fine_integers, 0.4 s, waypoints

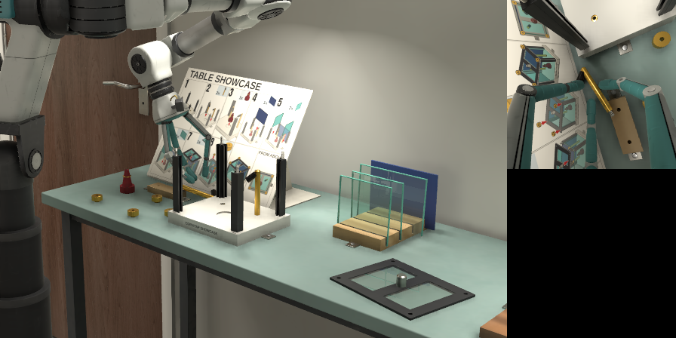R 430 -229 57, -2 -41 -91, -26 88 -39, 27, tips 0 -20 199, 17 10 199, -17 10 199. Base. Camera -1341 -937 637, 91 29 -28, 31 -95 1
42963,-22851,5716,3818,-29736,6289,2674,0,-1952,19932,1728,999,19937,-1735,960,19950,0,0,0

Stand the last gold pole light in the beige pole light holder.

43015,-23230,5637,-660,-30470,7091,2716,0,-2030,19967,1753,1023,19946,-1719,1033,20002,5,2,1
